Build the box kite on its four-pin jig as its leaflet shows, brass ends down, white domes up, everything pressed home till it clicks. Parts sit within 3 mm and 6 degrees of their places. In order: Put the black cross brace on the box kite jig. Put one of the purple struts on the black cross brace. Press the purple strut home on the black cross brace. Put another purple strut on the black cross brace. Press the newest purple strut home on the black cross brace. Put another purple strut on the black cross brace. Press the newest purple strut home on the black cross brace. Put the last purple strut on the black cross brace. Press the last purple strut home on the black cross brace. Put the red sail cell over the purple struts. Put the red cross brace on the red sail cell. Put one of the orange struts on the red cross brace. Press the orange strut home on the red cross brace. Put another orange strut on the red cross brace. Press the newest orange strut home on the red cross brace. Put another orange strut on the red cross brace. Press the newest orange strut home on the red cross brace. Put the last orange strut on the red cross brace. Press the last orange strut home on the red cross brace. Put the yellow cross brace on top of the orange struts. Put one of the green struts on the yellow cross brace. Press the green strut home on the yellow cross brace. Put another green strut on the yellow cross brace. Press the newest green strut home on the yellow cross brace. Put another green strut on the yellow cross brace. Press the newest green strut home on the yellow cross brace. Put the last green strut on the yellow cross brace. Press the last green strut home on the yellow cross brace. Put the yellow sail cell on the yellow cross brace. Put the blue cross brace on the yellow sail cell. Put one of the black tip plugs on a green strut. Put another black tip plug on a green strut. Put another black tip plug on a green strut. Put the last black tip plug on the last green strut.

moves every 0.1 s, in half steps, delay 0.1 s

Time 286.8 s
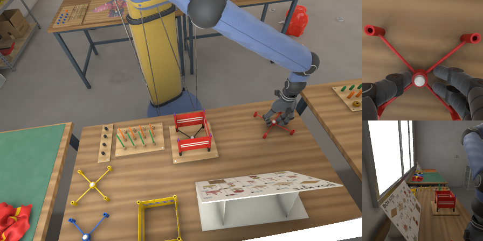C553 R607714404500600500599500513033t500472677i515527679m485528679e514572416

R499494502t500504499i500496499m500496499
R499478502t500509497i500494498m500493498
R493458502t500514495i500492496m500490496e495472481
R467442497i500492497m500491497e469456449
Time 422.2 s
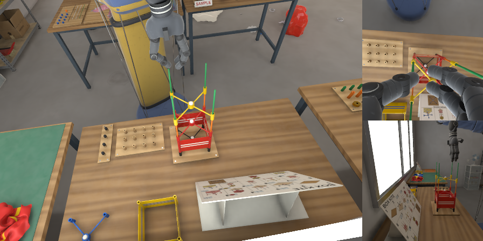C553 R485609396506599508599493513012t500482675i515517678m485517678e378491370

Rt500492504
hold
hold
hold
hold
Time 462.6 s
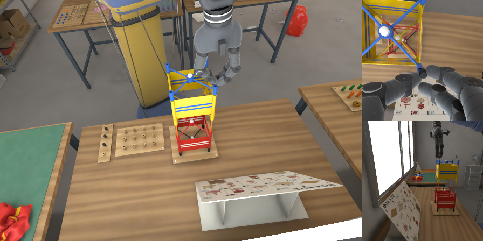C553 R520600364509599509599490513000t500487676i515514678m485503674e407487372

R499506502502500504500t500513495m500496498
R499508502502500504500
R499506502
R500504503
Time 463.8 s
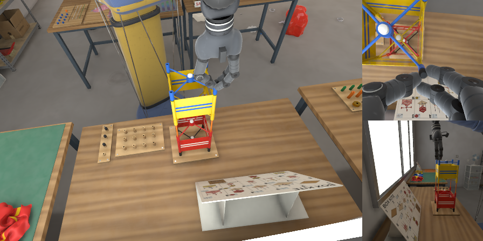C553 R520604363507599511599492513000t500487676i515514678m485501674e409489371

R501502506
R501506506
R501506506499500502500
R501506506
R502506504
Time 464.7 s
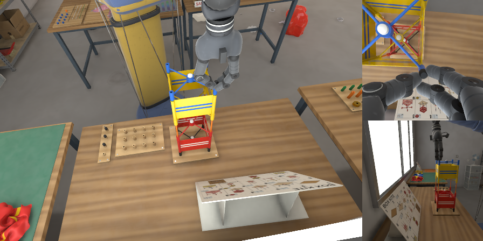C553 R520605363506599510599493513000t500487676i515514678m485501674e410490371

hold
R499508504
hold
R501508506
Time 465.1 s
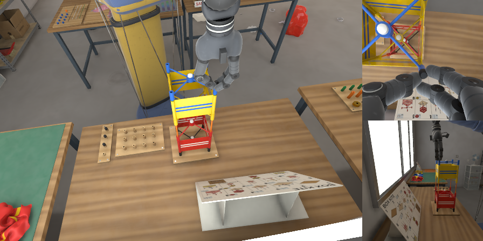C553 R519606363506599510599493513000t500487676i515514678m485500673e410490371

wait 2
R500498503t500509496i500484493m500498499
R500500503t500504499i500494498m500499500
R501500506t500499500i500501500m500501500
R501498506t500498500i500502500m500502500
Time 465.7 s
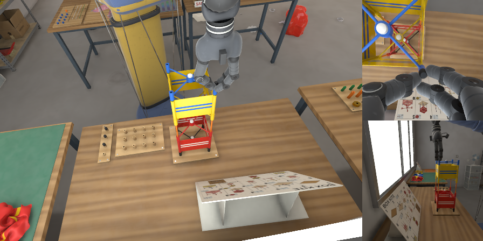C553 R520606363505599510599493513000t500487676i515515678m485501674e410490371

R502496504t500497500i500503500m500504500
R502492504t500496500i500503500m500505500
R502472504t500492500i500507499m500514502
R493454505i500504500m500515504
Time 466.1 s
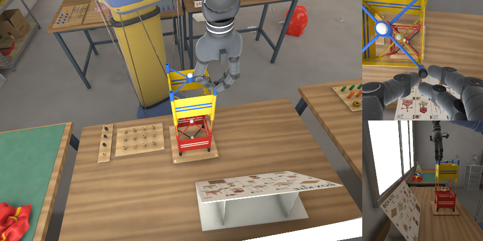C553 R520605364505599510599493513007t500482676i515518678m485505674e410489372

R464452507t500496500m500513503
R430464511m500508502
R404480511m500504501e412488499
R393496512
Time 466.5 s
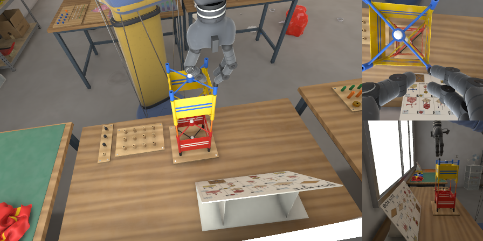C553 R507596365506599509599493513021t500477676i515522678m485520677e396485372

R390504512
R390508512500500503500
R393508512e401510508
R395508513e400510513
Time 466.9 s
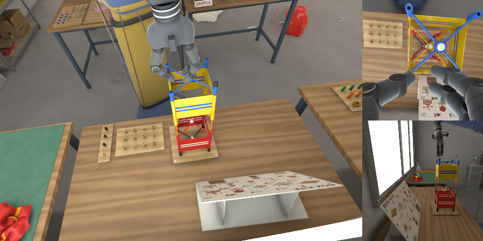C553 R485598366506599509599493513022t500477676i515522678m485521678e373486373

R395514513499498502500e399518514
R398528513e405528514
R407550511e419538512
R420570510e434544509
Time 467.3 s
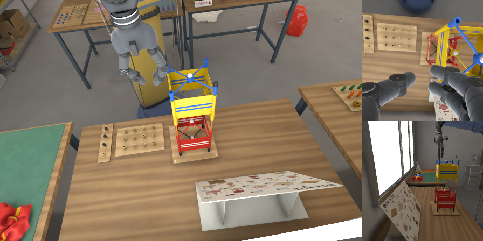C553 R463603368506600508599493514022t500477676i515522678m485521678e352491376

R430582511
R433584510499500502500
R431582509
R430582511e443548514
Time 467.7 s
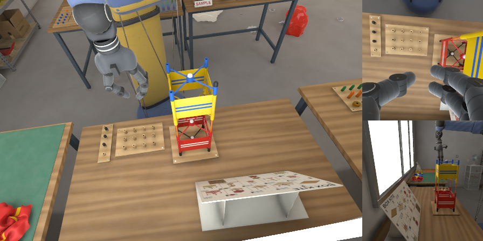C553 R445623370505600508599494514022t500477676i515522678m485521678e340502378

R431584509e448546514
R431584509497500500500e452548515
R433584510e447550519
R433582510e451548520
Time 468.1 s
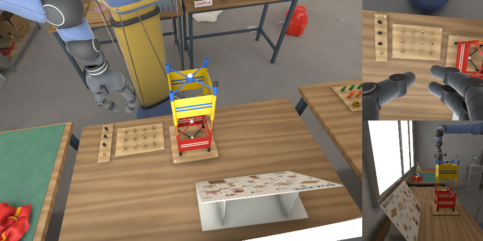C553 R430642371504600507599495514022t500477676i515522678m485521678e330512381

R433582510e450548521
R431582509497500500500e454544522
R431584509e453544524
R433582508e459542523
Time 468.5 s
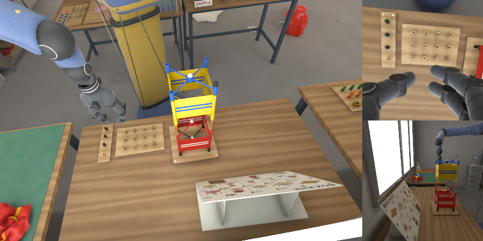C553 R415661372504600507599495514022t500477676i515522678m485521678e320521385

R431582509e461538523
R431584509497500500500e460536524
R431582509e464534523
R433582510e471534520
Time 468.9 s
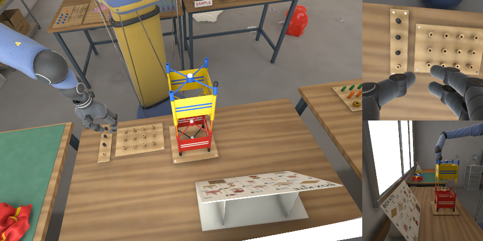C553 R402678373504600506599496514022t500477676i515522678m485521678e313529389

R433580508e471532520
R437578509e476530517
R454564507e480532515
R475546506e486532512
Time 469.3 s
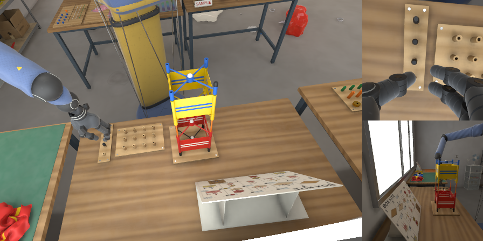C553 R388697375504600506599495514022t500477676i515522678m485521678e309535393

R489522504497500500500
hold
R503496502
hold
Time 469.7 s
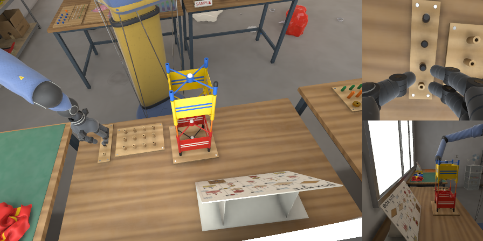C553 R386700375504600505599496514022t500477676i515522678m485521678e308538393

R500500503
R502512501498502499500e498516503
R504526501e502528501
R503534502e500536503
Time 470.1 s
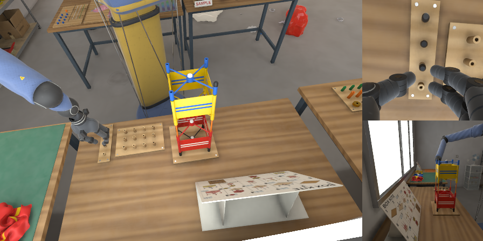C553 R386702375504600505599495513022t500477676i515522678m485521678e308541393

R503532502e503536502
R500530503e504530501
R502524501498500499500e508516496
R500512503
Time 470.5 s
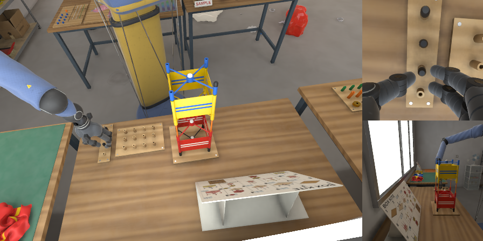C553 R387710375504600505599495513022t500477676i515522678m485521678e310546393

hold
hold
hold
hold
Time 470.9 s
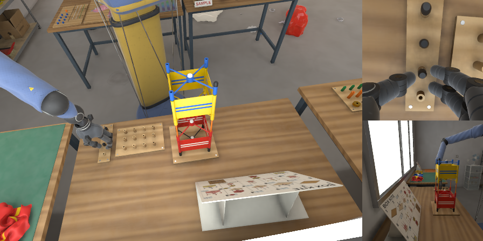C553 R387711375505600504599495513022t500477676i515522678m485521678e310546393

hold
R500496500
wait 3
Rt500504501i500495500m500496501
R502498504
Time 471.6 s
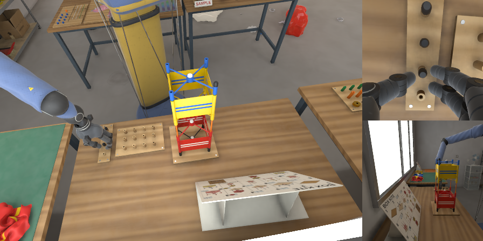C553 R387711374505600504599495513018t500479677i515520678m485519678e310546393

Rt500504500i500495500m500495500
Rt500506500i500495500m500494500
R500496503t500506500i500495500m500494500
Rt500505500i500495500m500494500
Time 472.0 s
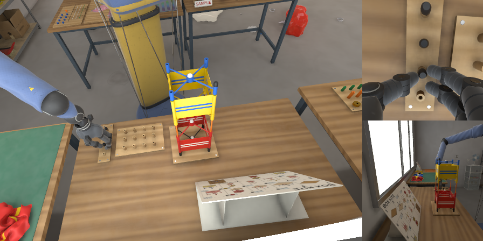C553 R387711375505600504599495513008t500484677i515515679m485514679e310546393

Rt500500499i500499500m500494500
R500494503t500503499i500497499m500498499
R500476503t500508497i500494497m500496498
R503454502t500512496i500490496m500494497
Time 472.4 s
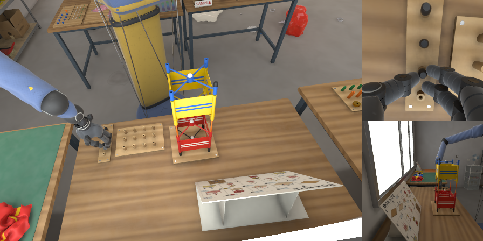C553 R387709375504600504599495513004t500485677i515515679m485509678e309546394

R519430505t500512495i500489496m500494497
R537416509i500487495
R554408512503500500500m500497499
R563408514e513474487
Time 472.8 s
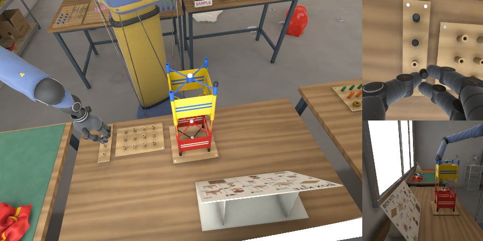C553 R393693376505600504599494513000t500488676i515515679m485503675e306541396

R568408514e521472481
R571406513e525474479
R570406515e525476479
R567406515503500500500e527472478
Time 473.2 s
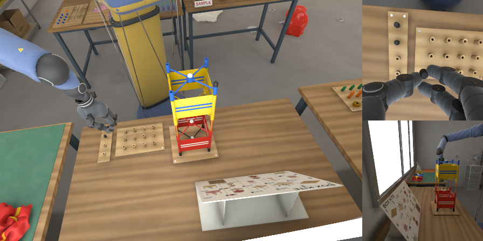C553 R408673378506600505599494513000t500488676i515515679m485503675e310535392

R567408515
R570408515
R570408515
R568406514503500500500e540466476
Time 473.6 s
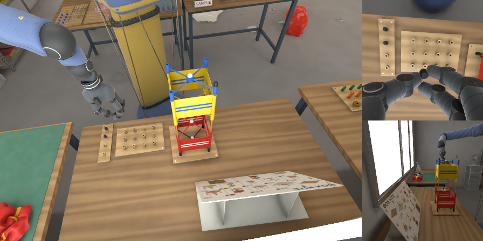C553 R422654381506600505599493513000t500488676i515515679m485503675e317529387

R570406515e541460474
R569408516e544460474
R569408516e548464475
R567408515e547462476
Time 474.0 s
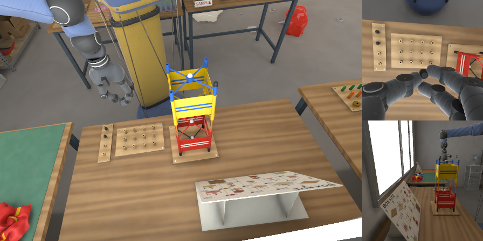C553 R436634384507600506599493513000t500488676i515515679m485503675e328520381

R567406515501500498500e548458482
R568406514e552452483
R570410515503500500500
R570408515
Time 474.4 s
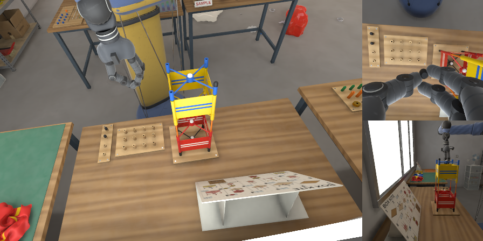C553 R451615386508599507599492513000t500488676i515515679m485503675e340510377

R572414516t500509496i500486494
R579422517501500498500e567450487
R592446519e586430489
R603468521e603416493
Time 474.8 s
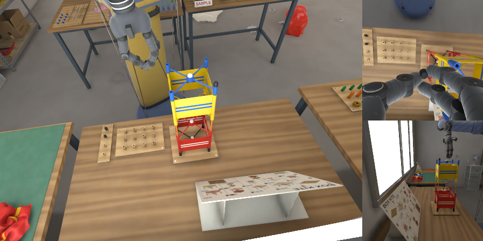C553 R468599390508599508599491513000t500488676i515515679m485502675e356497373

R611484522e607440491
R611490522501500498500e603472490
R609494523e601492489
R609494523e601498491
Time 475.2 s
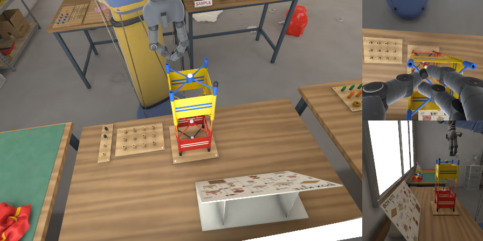C553 R492597394508599508599491513000t500488676i515515679m485502675e381487371

R609492523e599500494
R602494523500500497500e591502498
R573508517e565510498
R543520511500500497500e534518496
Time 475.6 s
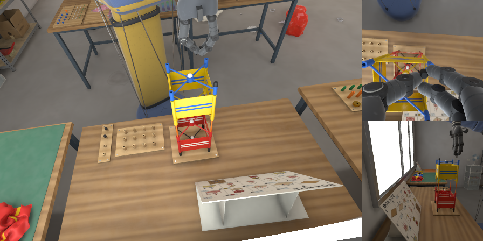C553 R514598398508599509599491513000t500488676i515515679m485502675e402487371

R516516505
hold
hold
hold
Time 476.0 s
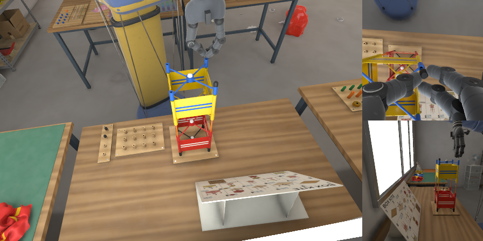C553 R514600398509599509599490513000t500488676i515515679m485502675e403488371

hold
hold
R502498504
R502498504
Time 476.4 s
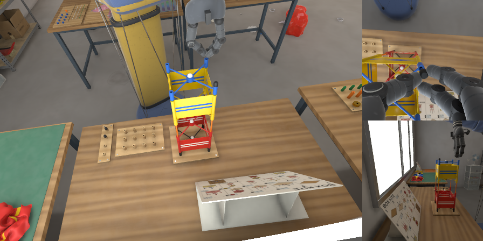C553 R515600398509599509599490513000t500488676i515515679m485502675e403488371

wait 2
R500500503t500513495i500482492m500496498
R501504506499500502500t500514494i500481491
R501508506498500503500i500481492m500496498
R499508504498500503500m500496498
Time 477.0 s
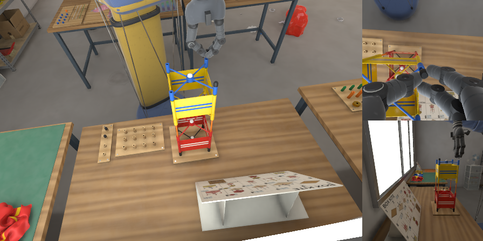C553 R515601398508599508599491513000t500488676i515515678m485501674e405489371

R499506504498500503500
R499506504
R501506506
R501506506
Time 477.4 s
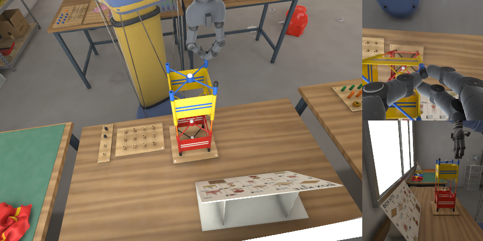C553 R515603398507599507599492513000t500488676i515515678m485501674e406489371

R502506504
R500506503
R500506503
hold
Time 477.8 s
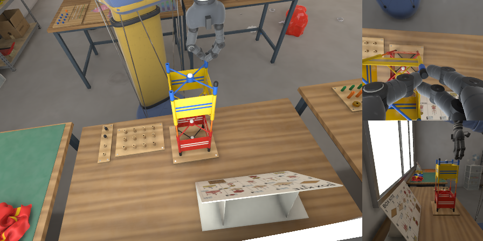C553 R515604398507599507599492513000t500488676i515515678m485501674e406490371

hold
hold
hold
R499504504
R501508506497500500500
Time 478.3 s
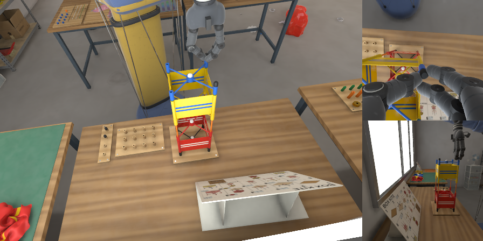C553 R515604398507599507599492513000t500488676i515515678m485501674e406490371

hold
R500506503
R500508503499500502500
Ri500480491
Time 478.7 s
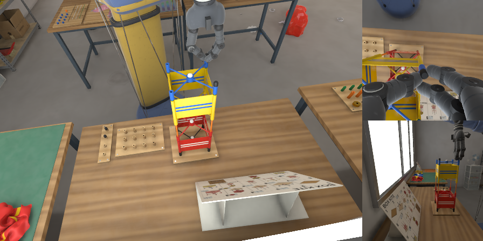C553 R515605399507600506599492513000t500488676i515515678m485501674e407490371

hold
R500508503
hold
hold
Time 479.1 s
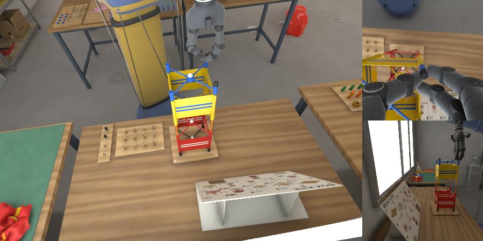C553 R515605398507600506599493513000t500488676i515515678m485501674e407491371

R500506503
hold
R501504506
hold
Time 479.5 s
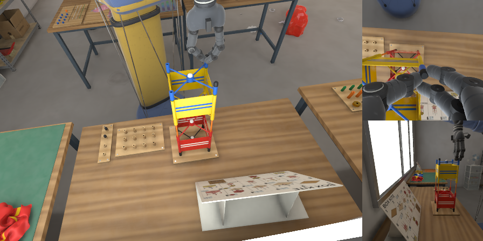C553 R515606398507600506599493513000t500488676i515515678m485501674e407491371

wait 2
R500500503t500507497i500490496m500498499
Rt500499500i500499500m500499500
Rt500499500i500501500m500502500
R501498506t500497500i500502500m500503500
R501496506t500497500i500503500m500505500
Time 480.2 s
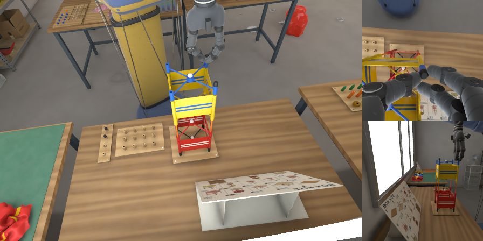C553 R515606399506600506599493513001t500486676i515517678m485502674e407491371

R502492504t500492500i500508500m500513502
R500474503t500491500m500515503
R495456503t500494501i500503500m500513503
R466454501i500499500m500508502e461456510
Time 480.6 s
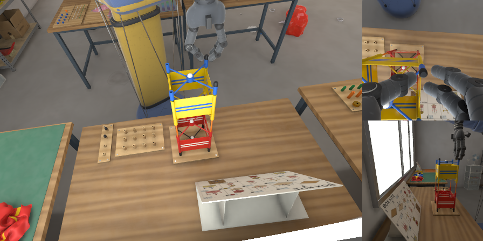C553 R514601399507600506599493513020t500477676i515524678m485516677e406488371

R433464498e435444515
R407480495m500503501e409466509
R395496493
R393506494m500501500
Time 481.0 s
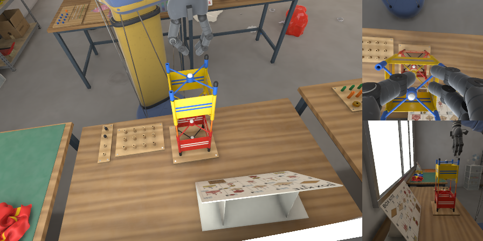C553 R496597397507600506599492513022t500477677i515522678m485521678e388481373

R394508492500500503500
R395510493e399516509
R398514496e396518512
R400528497e400530513
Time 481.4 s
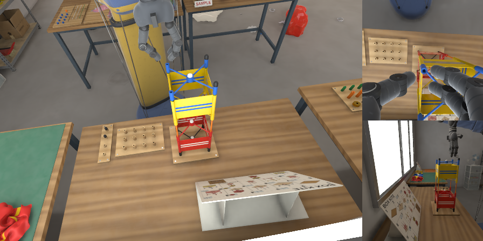C553 R473600395507600506599493513022t500477677i515522678m485521678e365485375

R406542496e406540512
R416556497
R427564495e433560508
R434572496e434568506
